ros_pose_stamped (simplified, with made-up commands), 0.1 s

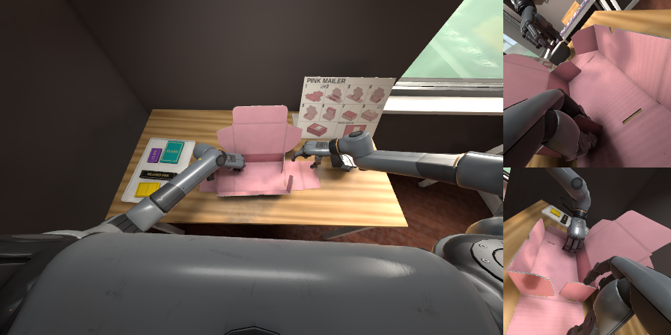R 493 -205 917, 1 17 -98, 36 92 17, 47, tips 17 3 123, 27 88 124, 6 44 75, -13 40 67. L 495 90 820, 20 1 -98, -17 98 -2, 0, tips 18 -40 123, 24 -53 124, 6 -52 123, -13 -50 120. Base. Head 3 61. Camera 110 3 1542, 48 2 -88, 4 -100 0
right_pose: {position: {x: 0.4935, y: -0.2047, z: 0.9173}, orientation: {x: -0.185, y: -0.979, z: -0.087, w: 0.009}}
right_gripper: {position: 0.0470}
right_thumb: {thumb_x: 0.0174, thumb_y: 0.0025, thumb_z: 0.1233}
right_index: {index_x: 0.0274, index_y: 0.0883, index_z: 0.1237}
right_middle: {middle_x: 0.0056, middle_y: 0.0438, middle_z: 0.0752}
right_ring: {ring_x: -0.0131, ring_y: 0.0404, ring_z: 0.0668}
left_pose: {position: {x: 0.4949, y: 0.0901, z: 0.8199}, orientation: {x: -0.088, y: 0.991, z: -0.003, w: 0.100}}
left_gripper: {position: 0.0000}
left_thumb: {thumb_x: 0.0183, thumb_y: -0.0395, thumb_z: 0.1226}
left_index: {index_x: 0.0240, index_y: -0.0530, index_z: 0.1237}
left_middle: {middle_x: 0.0056, middle_y: -0.0519, middle_z: 0.1228}
left_ring: {ring_x: -0.0128, ring_y: -0.0496, ring_z: 0.1198}
base: {forward: 0.0000, left: 0.0000, turn_left: 0.000}
head: {pan: 0.044, tilt: 1.070}

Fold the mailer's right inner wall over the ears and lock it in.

right_pose: {position: {x: 0.4999, y: -0.2363, z: 0.8982}, orientation: {x: -0.176, y: -0.980, z: -0.091, w: 0.011}}
right_gripper: {position: 0.0329}
right_thumb: {thumb_x: 0.0174, thumb_y: 0.0145, thumb_z: 0.1133}
right_index: {index_x: 0.0274, index_y: 0.0813, index_z: 0.1187}
right_middle: {middle_x: 0.0056, middle_y: 0.0439, middle_z: 0.0753}
right_ring: {ring_x: -0.0132, ring_y: 0.0404, ring_z: 0.0663}
left_pose: {position: {x: 0.4915, y: 0.0937, z: 0.7998}, orientation: {x: -0.085, y: 0.992, z: 0.005, w: 0.091}}
left_gripper: {position: 0.0001}
left_thumb: {thumb_x: 0.0214, thumb_y: -0.0680, thumb_z: 0.1087}
left_index: {index_x: 0.0231, index_y: -0.0364, index_z: 0.1161}
left_middle: {middle_x: 0.0056, middle_y: -0.0472, middle_z: 0.1204}
left_ring: {ring_x: -0.0129, ring_y: -0.0469, ring_z: 0.1185}
